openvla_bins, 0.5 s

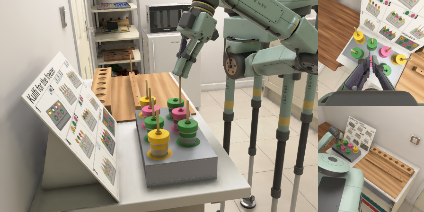R 55 -95 770, -35 93 4, -62 -27 74, 5. Base. Camera 1296, -4 -93 -37

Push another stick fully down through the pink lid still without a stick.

130 164 142 129 128 127 0 128 128 128
